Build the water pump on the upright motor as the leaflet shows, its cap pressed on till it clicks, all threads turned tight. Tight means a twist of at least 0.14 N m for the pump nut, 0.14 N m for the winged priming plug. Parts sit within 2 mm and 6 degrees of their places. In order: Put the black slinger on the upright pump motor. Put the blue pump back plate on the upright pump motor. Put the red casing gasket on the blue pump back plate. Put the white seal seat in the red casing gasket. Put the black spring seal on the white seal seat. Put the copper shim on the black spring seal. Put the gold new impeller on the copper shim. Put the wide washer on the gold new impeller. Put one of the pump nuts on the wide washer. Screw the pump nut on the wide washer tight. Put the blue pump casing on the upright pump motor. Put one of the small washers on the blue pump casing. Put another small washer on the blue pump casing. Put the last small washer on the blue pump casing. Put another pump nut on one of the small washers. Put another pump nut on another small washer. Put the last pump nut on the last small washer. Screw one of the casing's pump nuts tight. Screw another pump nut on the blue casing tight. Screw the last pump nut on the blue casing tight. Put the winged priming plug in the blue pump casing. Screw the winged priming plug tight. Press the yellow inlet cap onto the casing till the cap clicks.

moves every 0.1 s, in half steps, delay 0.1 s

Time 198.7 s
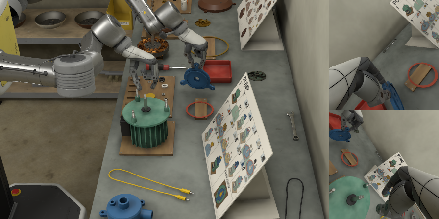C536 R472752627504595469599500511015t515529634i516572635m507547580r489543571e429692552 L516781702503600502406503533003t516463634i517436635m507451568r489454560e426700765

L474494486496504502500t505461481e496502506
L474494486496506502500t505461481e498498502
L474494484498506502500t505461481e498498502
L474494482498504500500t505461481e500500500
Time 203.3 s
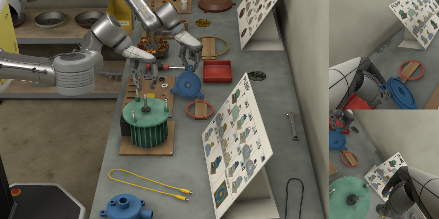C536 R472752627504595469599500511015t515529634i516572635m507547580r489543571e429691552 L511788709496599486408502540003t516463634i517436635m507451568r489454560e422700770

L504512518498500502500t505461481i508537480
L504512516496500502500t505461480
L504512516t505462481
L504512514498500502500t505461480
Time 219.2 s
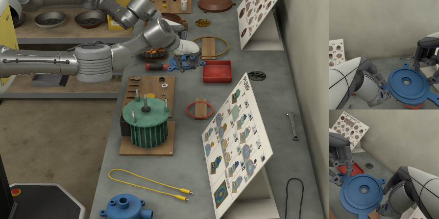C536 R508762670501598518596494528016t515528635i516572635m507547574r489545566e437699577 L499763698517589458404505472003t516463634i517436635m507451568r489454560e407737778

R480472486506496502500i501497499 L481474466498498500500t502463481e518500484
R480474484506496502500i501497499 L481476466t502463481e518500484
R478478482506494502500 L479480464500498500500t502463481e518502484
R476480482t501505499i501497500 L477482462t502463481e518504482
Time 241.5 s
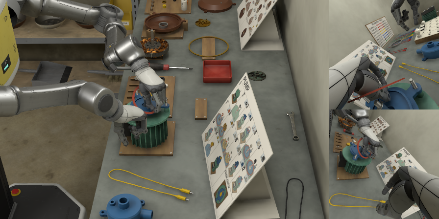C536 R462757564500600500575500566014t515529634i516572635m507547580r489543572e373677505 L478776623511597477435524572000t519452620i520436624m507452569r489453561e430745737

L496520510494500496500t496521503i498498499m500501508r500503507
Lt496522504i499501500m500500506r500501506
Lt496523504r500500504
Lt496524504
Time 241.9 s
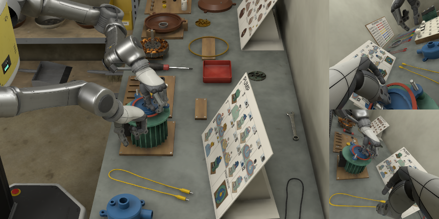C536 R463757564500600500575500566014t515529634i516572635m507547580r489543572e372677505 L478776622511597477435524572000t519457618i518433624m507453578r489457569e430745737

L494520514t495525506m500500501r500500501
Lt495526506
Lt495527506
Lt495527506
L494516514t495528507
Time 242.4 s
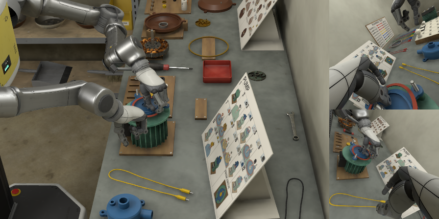C536 R462757564500600500575500566014t515529634i516572635m507547580r489543572e372677505 L478776622511597477435525572000t519458619i518433624m507453580r489457571e430745737

L494510514t495528507
L498502510t495528506
L504492504t495528505
R498496504 L508474500
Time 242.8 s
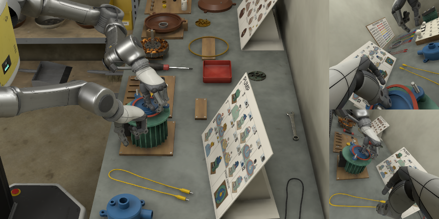C536 R463757564500600500575500566014t515529634i516572635m507547580r489543572e372677505 L479774621512596476435526571011t516471624i518433624m507453580r489457571e431745737

L508458500
L502446502t498513501
L494450502t499506500
L494464500t500499500
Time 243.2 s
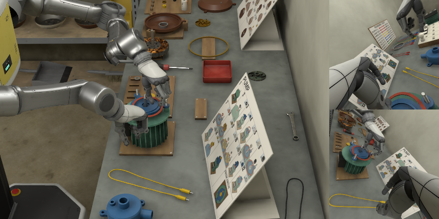C536 R463757564500600500575500566014t515529634i516572635m507547580r489543572e372677505 L480764621512596475435527571024t514483626i518433624m507453580r489457571e433740736

Lt501495499
Lt503485498
L500500502t503485497
Lt502488498
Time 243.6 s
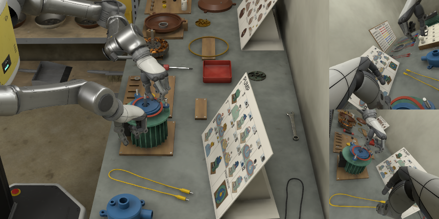C536 R463757564500600500575500566014t515529634i516572635m507547580r489543572e372677505 L480763621512596475435527571011t516471624i518433624m507453580r489457571e433739736

R500500510 L498490506t501494498e502490504
R506500524502504502500 L496478512e504478510
R517504544506510504500 L499474536502498500500t499503500i499497500
R527508564508514506500 L503484570504494502500t499507500i499493500
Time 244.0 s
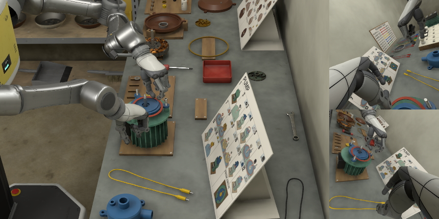C536 R465758570498600503578500563014t515529634i516572635m507547580r489543572e376677506 L480760626513596476435526571008t517467622i518432624m507453580r489457571e434735739

R531512578510516506500 L504494594506494504500t499509500i499492500
R533510583512518506500 L502496608508494506500
R533510581512518504500e567520531 L502496610508492506500
R533512579512518504500 L502496610506492504500
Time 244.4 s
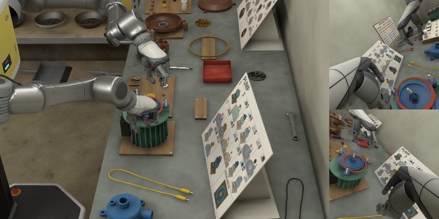C536 R472760585494599510584500554014t515529634i516572635m507547580r489543572e389681512 L481759645511597481431522569019t516474622i517425624m507453580r489457571e428731755

R533512579512518504500 L502504610508492504500
R533512579512518504500 L502516608508494506500
R527514574512518504500 L504534602508492506500e457482563
R519520564510514502500 L504548596508492506500
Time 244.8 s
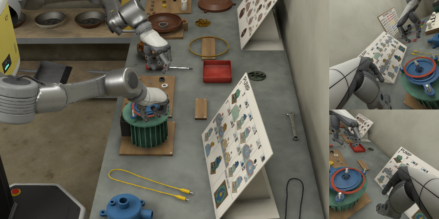C536 R479763602492598519591499542014t515529634i516572635m507547580r489543572e402688518 L482763668509599486426516566019t516475622i517425624m507453580r489457571e419726771

R509528554508510500500 L501560590508492506500
R497536544 L501566584508492506500
R489542534 L501570582506492504500
R488536526 L501570582506492504500
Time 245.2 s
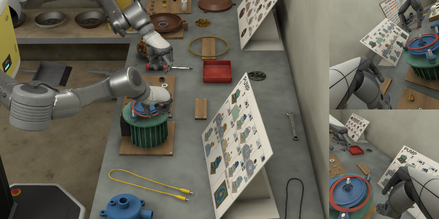C536 R479770612492597523592499538014t515529634i516572635m507547580r489543572e407697522 L483777686506599492422510562019t516475622i517425624m507453580r489457571e409728780

R488528522 L501570582508492506500
R490522516 L503570582508492506500
R492514510e508510506 L503570582506492504500
L501568580506492504500
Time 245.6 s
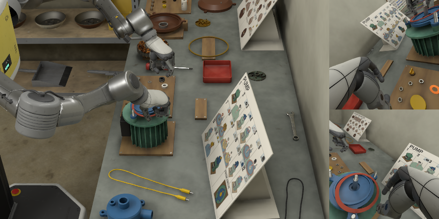C536 R478776615492597523592498538014t515529634i516572635m507547580r489543572e409702523 L483792704502600496418504558019t516475622i517425624m507453580r489457571e402730785

L501556568506494504500
L501540548504496502500
L498522526
L498508510502498500500
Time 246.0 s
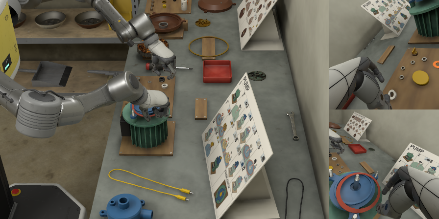C536 R478776616492597523592498538014t515529634i516572635m507547580r489543572e409702523 L484802716500600499417501555019t516475622i517425624m507453580r489457571e398731787

hold
R498498500
hold
hold
hold
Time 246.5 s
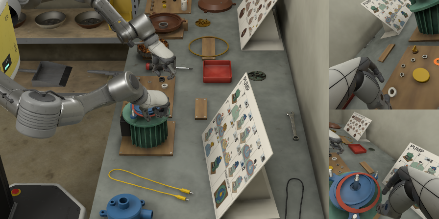C536 R478776616492597523592498538014t515529634i516572635m507547580r489543572e409702523 L484802716500600500416500555019t516475622i517425624m507453580r489457571e398732787

R498500498 L498498496
hold
hold
hold
R494498504
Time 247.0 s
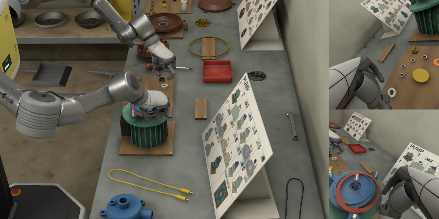C536 R478776615492597523592498538014t515529634i516572635m507547580r489543572e409702523 L484802715500600500416500555019t516475622i517425624m507453580r489457571e398732787

R492498508
R492496510
R494496510
R494496510
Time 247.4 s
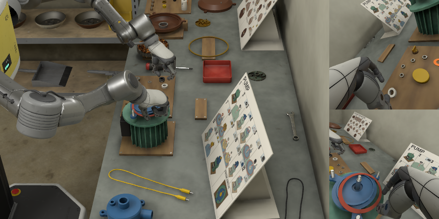C536 R477775618492597523592498538014t515529634i516572635m507547580r489543572e410703524 L484802715500600500416500555019t516475622i517425624m507453580r489457571e398732787

R494498508
R494498506
R494496506
R494496506
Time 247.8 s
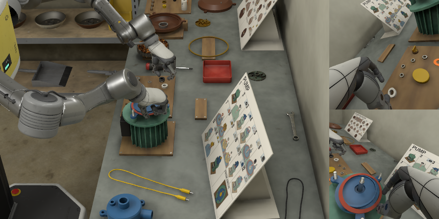C536 R476775619493597523592498538014t515529634i516572635m507547580r489543572e410703524 L484802715500600500416500555019t516475622i517425624m507453580r489457571e398732787

R494496508
R494498508t500501500
R492496510
L496498500
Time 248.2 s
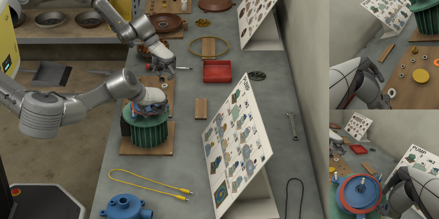C536 R476775619493597522592498538016t515528635i516573636m507547581r489543572e410703524 L484802715500600500416500555019t516475622i517425624m507453580r489457571e398732787

Ri501498500
Rt501502500
Ri501497500
R494498508t501503499 L498498502
R496500504510500504500
R500500498518500508500i501496499
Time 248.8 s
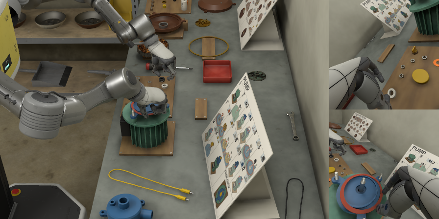C536 R476775619493597523592498538015t515528634i516573636m507547581r489543572e410703524 L484802715500600500416500555019t516475622i517425624m507453580r489457571e398732787

R502502494524500512500t500503499
R502502490526500512500
R502506490522500510500t501503499
R502506492516500506500t501503500
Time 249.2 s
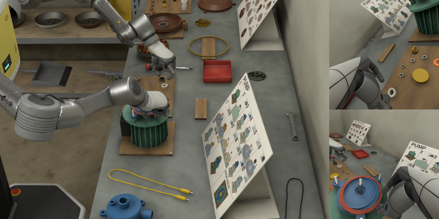C536 R476776618484590540592499538012t515531633i517571635m507547581r489543572e407704522 L484802715500600500416500555019t516475622i517425624m507453580r489457571e398732787

R500506498t500500501
R496504504t500498501i500501500
R494502506
R494498506
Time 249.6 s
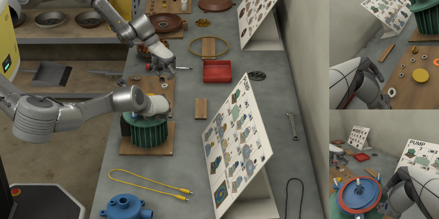C536 R476777618483589543593499538012t515530634i517570635m507547581r489543572e407705521 L484802715500600500416500555019t516475622i517425624m507453580r489457571e398732787

R494496506i499501500
R496494504
R496494504
R496494504
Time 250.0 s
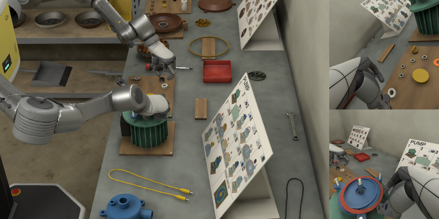C536 R476777619483589543593499538013t515530634i516572635m507547581r489543572e407705521 L484802715500600500416500555019t516475622i517425624m507453580r489457571e398732787

R496496504
hold
hold
R498498500
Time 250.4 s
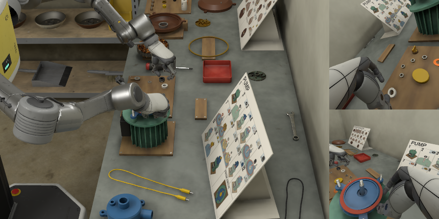C536 R476776620483589543593499538013t515530634i516571635m507547581r489543572e407705522 L484802715500600500416500555019t516475622i517425624m507453580r489457571e398732787

hold
hold
hold
R500498500498494500500
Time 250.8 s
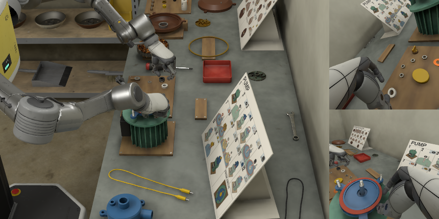C536 R476776620483589543593499538013t515530634i516571635m507547581r489543572e408705522 L484802715500600500416500555019t516475622i517425624m507453580r489457571e398732787

R506496500496488498500
R510492502494482494500
R510490504492480492500e524448528
R508490506490480494500
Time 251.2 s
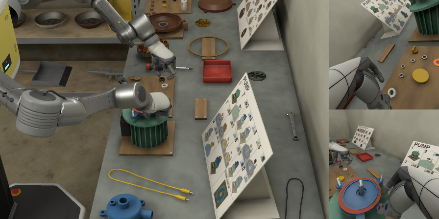C536 R477776620482590539588498547013t515530634i516571635m507547581r489543572e411697526 L484802715500600500416500555019t516475622i517425624m507453580r489457571e398732787

R506492508490482494500
R500494506
hold
R494498502
